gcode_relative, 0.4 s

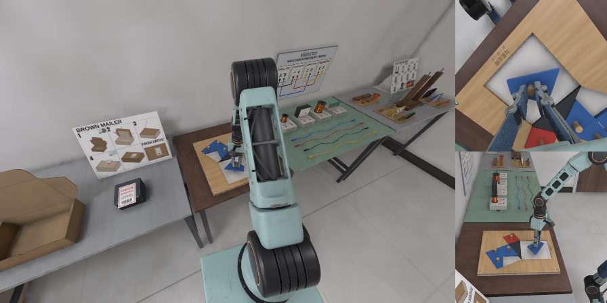R 533 -86 59, 0 0 -100, 37 93 0, 16. Base. Camera -3 114 752, 67 -18 -72, -26 -96 0

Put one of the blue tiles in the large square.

G91 G1 X13.5 Y-12.6 Z-0.1 A0.1 B0.0 C-18.3 S0.0
